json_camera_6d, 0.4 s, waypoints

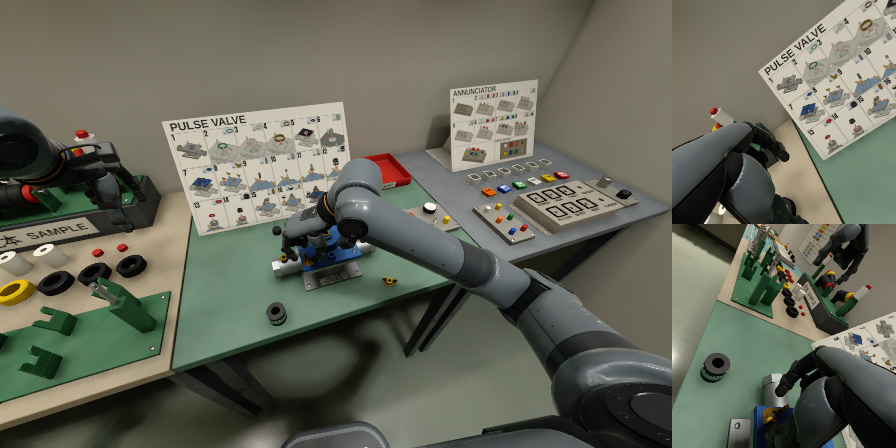R -68 69 535, 0 70 71, -98 -15 14, 19, tips 17 22 124, 26 71 125, 6 43 74, -13 40 67. L -389 -28 453, 0 71 71, 39 65 -65, 46, tips 17 -4 124, 27 -89 125, 6 -44 75, -13 -40 66. Base. Head -8 45. Camera 535, 0 -71 -71
{"right": {"position": [-0.068, 0.069, 0.535], "rotation": [-0.201, 0.700, -0.685, -0.979, -0.147, 0.138], "gripper": 0.019, "thumb": [0.017, 0.022, 0.124], "index": [0.026, 0.071, 0.125], "middle": [0.006, 0.043, 0.074], "ring": [-0.013, 0.040, 0.067]}, "left": {"position": [-0.389, -0.028, 0.453], "rotation": [0.922, -0.276, 0.273, 0.388, 0.653, -0.651], "gripper": 0.046, "thumb": [0.017, -0.004, 0.124], "index": [0.027, -0.089, 0.125], "middle": [0.006, -0.044, 0.075], "ring": [-0.013, -0.040, 0.066]}, "base": [0.000, 0.000, 0.000], "head": [-0.139, 0.785]}

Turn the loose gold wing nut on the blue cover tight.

{"right": {"position": [-0.076, 0.080, 0.524], "rotation": [-0.201, 0.695, -0.690, -0.980, -0.139, 0.145], "gripper": 0.019, "thumb": [0.017, 0.022, 0.124], "index": [0.026, 0.071, 0.125], "middle": [0.006, 0.044, 0.074], "ring": [-0.013, 0.040, 0.066]}, "left": {"position": [-0.389, -0.028, 0.452], "rotation": [0.922, -0.276, 0.273, 0.388, 0.653, -0.650], "gripper": 0.046, "thumb": [0.017, -0.003, 0.124], "index": [0.028, -0.089, 0.125], "middle": [0.006, -0.044, 0.075], "ring": [-0.013, -0.040, 0.066]}, "base": [0.000, 0.000, 0.000], "head": [-0.140, 0.785]}
